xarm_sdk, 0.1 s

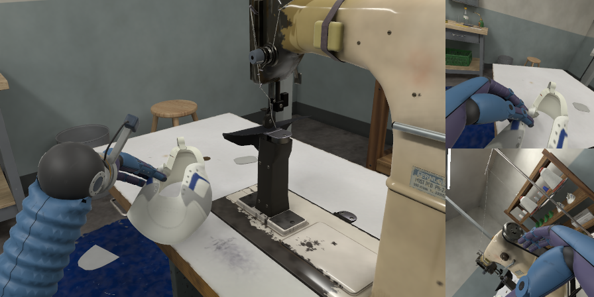R 541 -55 1072, -6 99 12, 100 6 6, 116, tips 15 -27 139, 23 111 142, 6 111 142, -11 111 137. L 545 624 827, 82 6 -57, 7 -100 0, 0, tips 16 -39 144, 18 -56 143, 5 -52 142, -10 -51 136. Camera 271 -14 1176, 51 76 -40, 82 -57 -4
right.set_servo_cartesian([540.9, -55.4, 1071.6, 27.1, -82.2, -113.7])
right.set_gripper_position(850)
right.move_thumb(15.0, -27.0, 138.7)
right.move_index(23.0, 110.7, 142.2)
right.move_middle(6.1, 110.9, 142.1)
right.move_ring(-10.6, 111.5, 137.5)
left.set_servo_cartesian([545.3, 624.0, 827.1, 179.8, -55.2, 4.5])
left.set_gripper_position(1)
left.move_thumb(16.1, -38.8, 144.2)
left.move_index(18.5, -56.1, 143.1)
left.move_middle(5.0, -51.9, 142.3)
left.move_ring(-10.5, -51.0, 135.7)

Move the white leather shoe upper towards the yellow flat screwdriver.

right.set_servo_cartesian([541.2, -55.1, 1071.4, 27.4, -82.1, -114.0])
left.set_servo_cartesian([553.4, 645.2, 861.3, 179.6, -55.1, 4.7])
left.set_gripper_position(0)
left.move_thumb(18.5, -76.2, 134.2)
left.move_index(18.5, -30.5, 131.5)
left.move_middle(5.3, -40.9, 136.4)
left.move_ring(-10.5, -49.1, 135.2)
